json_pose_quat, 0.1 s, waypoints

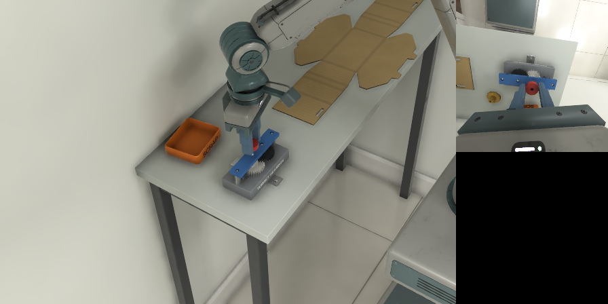R 464 233 95, 1 -1 -100, -24 97 -1, 26. Camera -96 917 961, 48 -52 -71, -79 -61 -8
{"arm": {"position": [0.464, 0.233, 0.095], "rotation": [0.002, -0.122, 0.992, -0.003], "gripper": 0.026}}

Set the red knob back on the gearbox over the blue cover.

{"arm": {"position": [0.464, 0.233, 0.089], "rotation": [0.002, -0.118, 0.993, 0.001], "gripper": 0.001}}
